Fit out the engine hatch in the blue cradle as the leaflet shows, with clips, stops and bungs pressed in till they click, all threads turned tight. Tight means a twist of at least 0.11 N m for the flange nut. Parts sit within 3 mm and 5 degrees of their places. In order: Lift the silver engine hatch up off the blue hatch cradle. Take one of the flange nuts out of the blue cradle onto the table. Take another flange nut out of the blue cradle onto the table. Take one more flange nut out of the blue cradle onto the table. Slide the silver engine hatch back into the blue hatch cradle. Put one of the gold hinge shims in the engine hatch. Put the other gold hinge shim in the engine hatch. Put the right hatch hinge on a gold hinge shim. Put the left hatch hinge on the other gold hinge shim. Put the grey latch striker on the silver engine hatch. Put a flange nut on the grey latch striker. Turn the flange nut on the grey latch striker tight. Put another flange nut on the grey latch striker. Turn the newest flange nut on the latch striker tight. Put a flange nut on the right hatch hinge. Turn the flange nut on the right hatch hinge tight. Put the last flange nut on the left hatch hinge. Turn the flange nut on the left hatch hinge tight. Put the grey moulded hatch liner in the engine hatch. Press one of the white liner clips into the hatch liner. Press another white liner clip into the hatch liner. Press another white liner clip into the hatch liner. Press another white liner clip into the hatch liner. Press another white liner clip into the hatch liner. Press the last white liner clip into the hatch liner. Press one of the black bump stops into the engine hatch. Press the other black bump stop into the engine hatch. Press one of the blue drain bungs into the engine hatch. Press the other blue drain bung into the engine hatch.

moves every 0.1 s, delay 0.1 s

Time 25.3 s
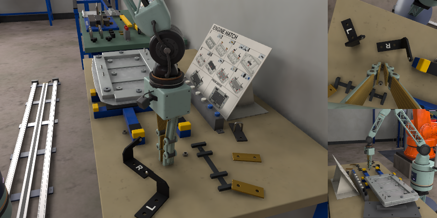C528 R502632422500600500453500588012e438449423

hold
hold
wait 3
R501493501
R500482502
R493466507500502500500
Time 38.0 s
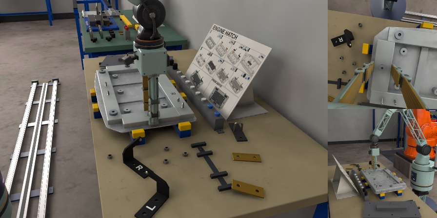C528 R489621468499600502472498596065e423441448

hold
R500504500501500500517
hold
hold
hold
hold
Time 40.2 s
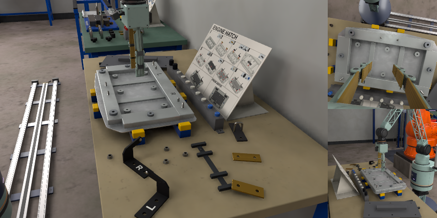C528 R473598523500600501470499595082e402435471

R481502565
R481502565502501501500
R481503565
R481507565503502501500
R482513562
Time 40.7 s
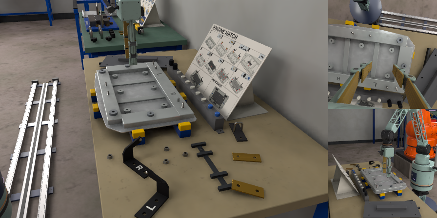C528 R463599556500600500471499596082e399441489

R485524550
R489534537
R494538520
R498536509
R499527502
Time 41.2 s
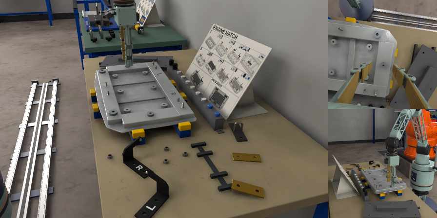C528 R457611578499600501472499596082e401452506

R499517500
R499507499
R500502500
hold
hold
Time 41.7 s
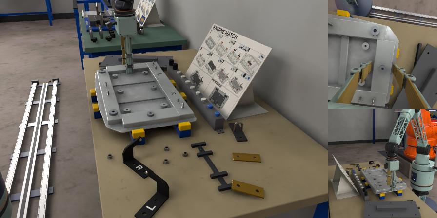C528 R456619579499600503472497596082e404454508

R500501500500500500467
hold
hold
R500501501
hold
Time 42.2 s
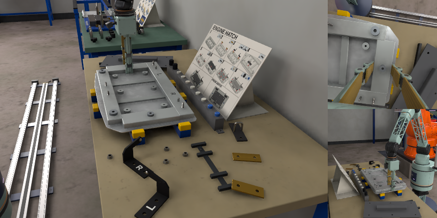C528 R457619579499600503472497596065e403454508

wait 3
R500498500
R500495500501500500500
R500493499502500500500
R501491498
R501491495
R502492492
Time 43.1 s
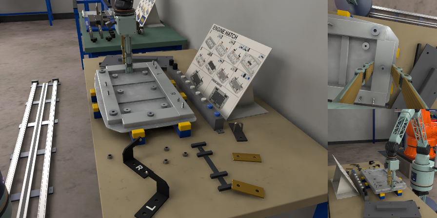C528 R456618579499600504472496596065e403454507

R503495491
R503497492
R502501495499500500500
R501503498498500500500
R500505500498500500500
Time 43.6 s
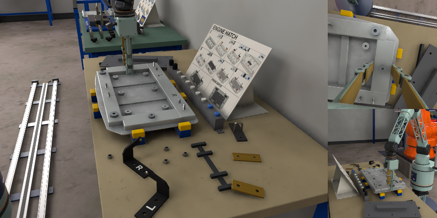C528 R457620576499600503472497596065e404454507

R500500501498500500500
R500498501
R500498501499500500500
hold
hold
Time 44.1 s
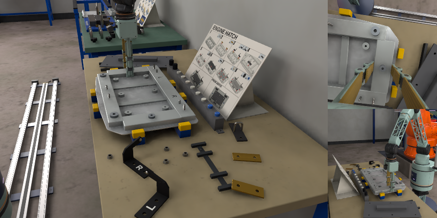C528 R458622576499600501472499596065e405456509

hold
hold
R500498500
R500499501
hold
hold
R500504500500500500517
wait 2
R499502500
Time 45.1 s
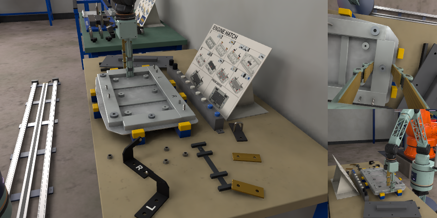C528 R458623576500600501472499596078e405456509

hold
R499502499500500500500
hold
hold
hold
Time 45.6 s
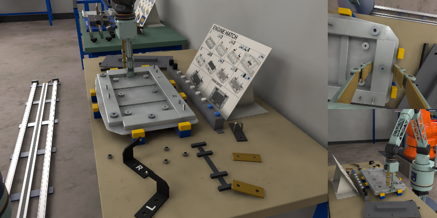C528 R457623576500600500472500596082e405456509

R499493500
R500482499500500500490
R501464497500500500468
R503453493500501500500
R510451480500503500500
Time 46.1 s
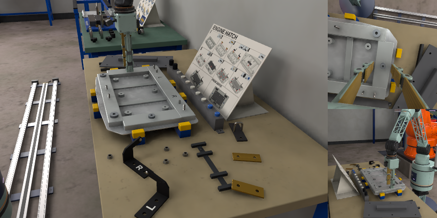C528 R458613575500600501472499596062e402453506

R519458466500504501500
R527472452499505501500
R531485443499505501500
R533497438499505501500
R534503437499505500500
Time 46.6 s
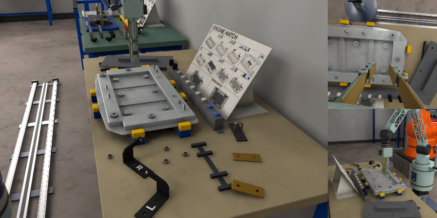C528 R471597551500600502480498598050e403441485

R533506437498506500500
R533507437498506500500
R533508437498506500500
R533508437498506499500
R533508438498506499500
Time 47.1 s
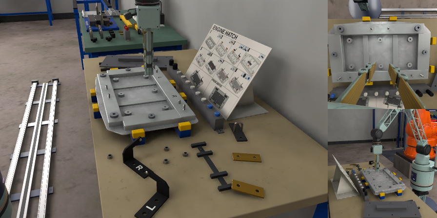C528 R488601519499600502490497599050e412440470

R533508438498506499500
R534509437497506499500
R534509436497505499500
R533508437498505499500
R533508437498506499500
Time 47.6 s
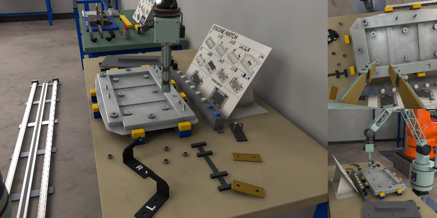C528 R504604490499600502498498600050e421441458

R533508438498506499500
R534509438497505499500
R533508437497505498500
R534509437498505498500
R533508437498505499500
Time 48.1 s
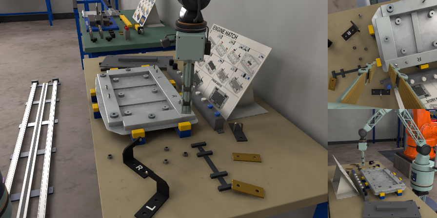C528 R522608455499600502509498600050e434447439

R534509438498505499500
R533508438498504499500
R533508438498504498500
R534509437498504498500
R534509437498503498500
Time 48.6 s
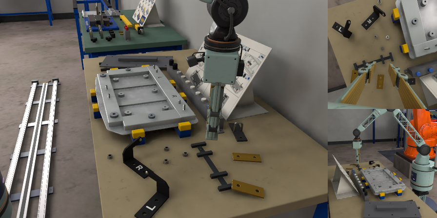C528 R539612424499600502516498599050e446456422

R534510437498504499500
R532511439498504499500
R528516448498504498500
R522521459498504498500
R513522476
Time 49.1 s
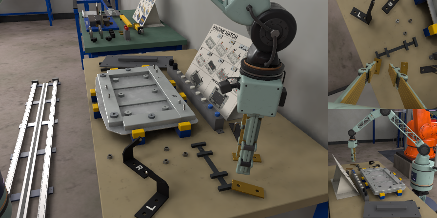C528 R553617397499600502522498598050e456466409

R506519488
R502510497
hold
hold
hold
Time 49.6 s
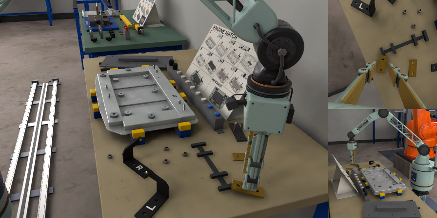C528 R556623393500600501524499597050e460472406

R500501500
hold
R500501500499500501500
R502505501498500504500
R503509502496501509500
R503514501494501512500
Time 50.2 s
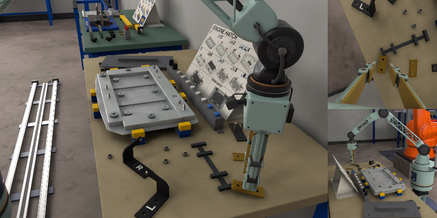C528 R556624393498600499524501597050e461473406

R502516501494500512500
R501514500496500508500
R500510500
R499505500
hold
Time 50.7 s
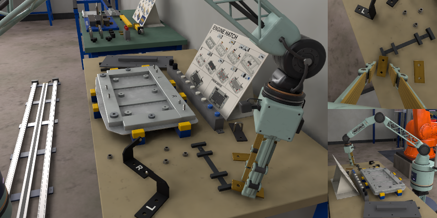C528 R557631393483598493524511597050e471486410

hold
hold
hold
R500500500500500500475
hold
hold
